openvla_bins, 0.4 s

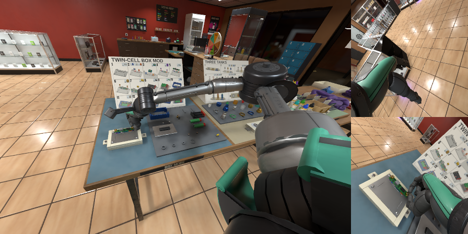R -187 48 528, -13 78 61, -60 -55 58, 0, tips 14 38 106, 20 55 108, 6 44 72, -10 41 65, -22 40 58. L -550 45 29, -9 81 59, 95 25 -20, 96, tips 15 12 123, 21 -106 124, 4 -106 125, -13 -107 122, -28 -104 102. Base. Head -40 30. Camera 400, 9 -81 -59

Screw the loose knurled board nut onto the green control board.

128 128 128 128 128 128 10 128 122 129 126 136 129 128 128 128 128 128 128 128 128 128 128 128 128 128 128 128 255 128 128 128 128 128 128 128 128 128 128 128 128 128 128 128 128 128 128 128 128
